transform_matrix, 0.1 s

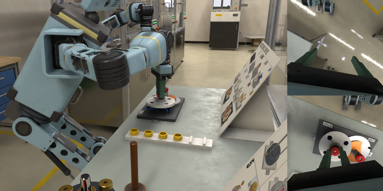R 428 -286 81, -1 0 -100, -21 98 0, 26. L 406 261 176, 0 1 -100, 0 100 1, 110. Base. Camera 310 -1318 422, 5 95 -32, 100 -5 -1
right matrix: -0.977 -0.214 -0.013 0.428 -0.214 0.977 0.000 -0.286 0.013 0.003 -1.000 0.081; gripper: 0.026
left matrix: -1.000 -0.001 -0.001 0.406 -0.001 1.000 0.008 0.261 0.001 0.008 -1.000 0.176; gripper: 0.110
base: 0.000 0.000 0.000

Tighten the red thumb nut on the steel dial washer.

right matrix: -0.968 0.253 -0.009 0.428 0.253 0.968 -0.006 -0.286 0.008 -0.008 -1.000 0.081; gripper: 0.016
